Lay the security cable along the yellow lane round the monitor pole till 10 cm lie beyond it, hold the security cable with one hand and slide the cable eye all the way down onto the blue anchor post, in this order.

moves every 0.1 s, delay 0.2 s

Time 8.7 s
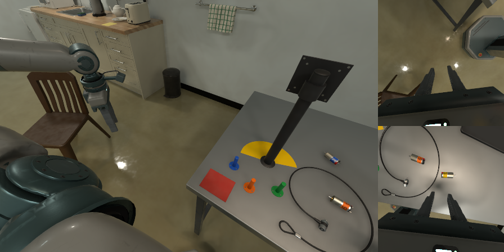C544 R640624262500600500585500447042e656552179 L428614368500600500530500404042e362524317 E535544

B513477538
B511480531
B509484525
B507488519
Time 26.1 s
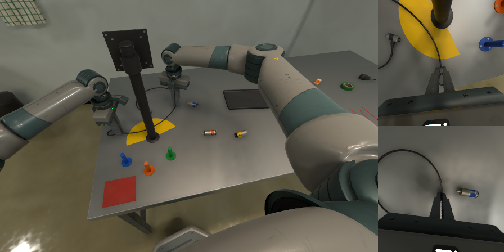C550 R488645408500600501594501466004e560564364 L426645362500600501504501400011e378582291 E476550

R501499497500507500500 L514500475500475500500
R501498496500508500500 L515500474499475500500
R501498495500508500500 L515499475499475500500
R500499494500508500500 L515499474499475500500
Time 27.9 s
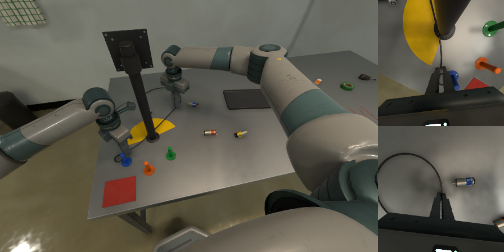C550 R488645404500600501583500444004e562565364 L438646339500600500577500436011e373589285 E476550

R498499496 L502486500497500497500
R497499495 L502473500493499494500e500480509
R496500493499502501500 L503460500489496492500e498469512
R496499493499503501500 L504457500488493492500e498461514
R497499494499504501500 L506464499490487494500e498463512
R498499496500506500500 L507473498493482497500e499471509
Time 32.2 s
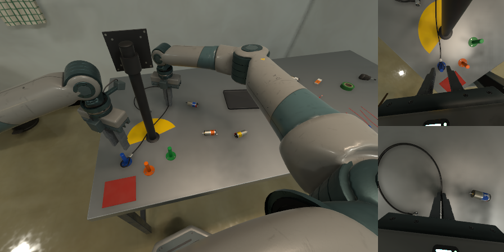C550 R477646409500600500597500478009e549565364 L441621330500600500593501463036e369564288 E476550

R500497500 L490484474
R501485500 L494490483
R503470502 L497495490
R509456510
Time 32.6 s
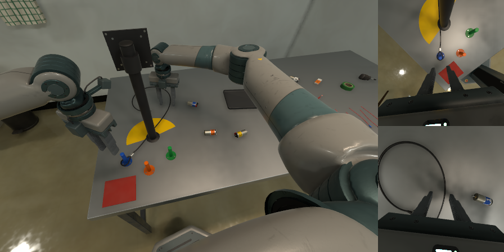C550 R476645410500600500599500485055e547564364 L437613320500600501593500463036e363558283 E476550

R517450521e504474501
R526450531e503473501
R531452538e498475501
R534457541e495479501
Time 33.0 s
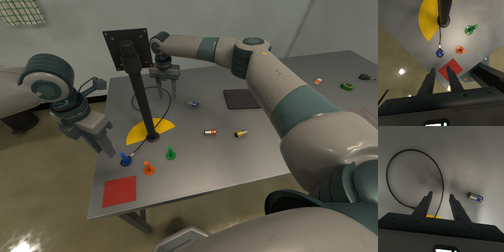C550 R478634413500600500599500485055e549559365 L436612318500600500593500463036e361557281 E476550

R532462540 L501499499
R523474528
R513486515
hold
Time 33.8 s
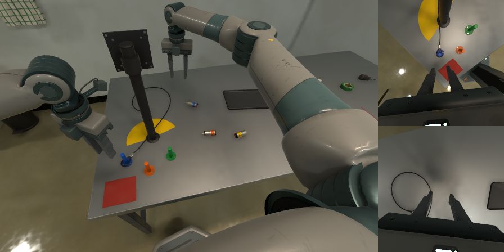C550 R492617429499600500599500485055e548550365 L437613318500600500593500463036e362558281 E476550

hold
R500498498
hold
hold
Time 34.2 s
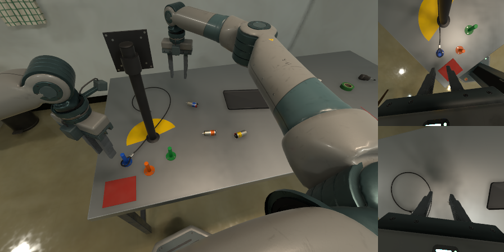C550 R492617429500600500599500485055e548550365 L437613318500600500593500463036e361558281 E476550

hold
hold
hold
hold
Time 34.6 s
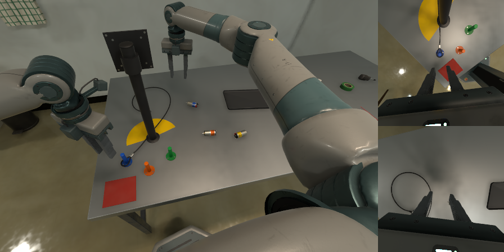C550 R492617429500600500599500485055e548550365 L437613318500600500593500463036e361558281 E476550

done
